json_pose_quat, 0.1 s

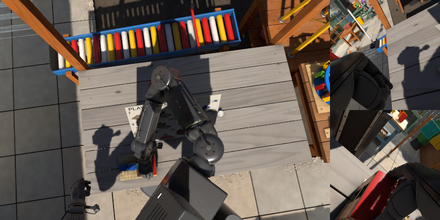R 196 -19 849, 1 0 -100, -69 73 -1, 81, tips 13 -15 101, 18 90 104, 4 89 106, -10 83 103, -24 83 88. L 370 195 916, -3 -20 -98, -88 47 -7, 0, tips 18 -37 68, 15 -39 104, 5 -37 62, -9 -34 55, -19 -32 50. Base. Camera 198 -124 1933, 9 -15 -98, -81 -59 1
{"right": {"position": [0.196, -0.019, 0.849], "rotation": [0.007, -0.370, 0.929, -0.002], "gripper": 0.081, "thumb": [0.013, -0.015, 0.101], "index": [0.018, 0.090, 0.104], "middle": [0.004, 0.089, 0.106], "ring": [-0.010, 0.083, 0.103], "little": [-0.024, 0.083, 0.088]}, "left": {"position": [0.370, 0.195, 0.916], "rotation": [0.063, 0.510, -0.854, 0.079], "gripper": 0.000, "thumb": [0.018, -0.037, 0.068], "index": [0.015, -0.039, 0.104], "middle": [0.005, -0.037, 0.062], "ring": [-0.009, -0.034, 0.055], "little": [-0.019, -0.032, 0.050]}, "base": [0.000, 0.000, 0.000]}

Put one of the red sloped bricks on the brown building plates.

{"right": {"position": [0.196, -0.020, 0.836], "rotation": [0.005, -0.370, 0.929, 0.000], "gripper": 0.077, "thumb": [0.015, 0.031, 0.103], "index": [0.017, 0.063, 0.108], "middle": [0.004, 0.074, 0.107], "ring": [-0.010, 0.078, 0.103], "little": [-0.024, 0.085, 0.087]}, "left": {"position": [0.370, 0.194, 0.916], "rotation": [0.064, 0.510, -0.854, 0.079], "index": [0.014, -0.040, 0.105], "ring": [-0.008, -0.034, 0.055]}}
